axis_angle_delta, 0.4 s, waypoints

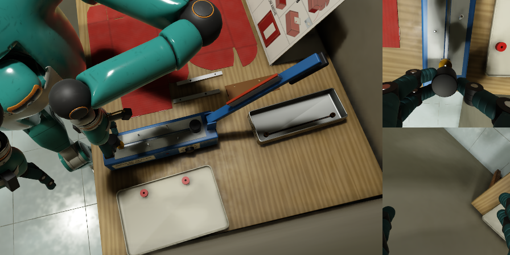R 391 -91 284, 20 -43 -88, -27 84 -48, 126, tips 0 -75 146, 12 74 147, -12 74 147. L 325 113 138, 1 0 -100, 93 -37 1, 21, tips 0 19 144, 12 -19 146, -12 -19 146. Base. Camera 643 172 829, -30 17 -94, 58 81 -5

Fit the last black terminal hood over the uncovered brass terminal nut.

right position: 0.0 0.0 0.0
left position: 0.2 0.7 -1.7; rotation: -0.69 -0.13 0.72 0.1; gripper: 0.6; thumb: 0.0 -3.6 -2.1; index: 0.0 3.2 -1.6; middle: 0.0 3.2 -1.6
base: 0.0 0.0 0.0
